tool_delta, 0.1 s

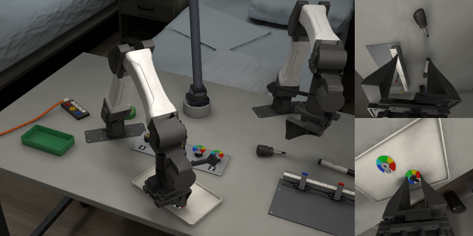R 32 842 822, 0 100 1, 55 0 -83, 30. L 355 722 986, -1 100 -1, 66 2 75, 75. Camera 861, 2 57 82, 100 -3 0

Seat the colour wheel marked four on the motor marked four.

R501500500500500500485 L500500500500500500500
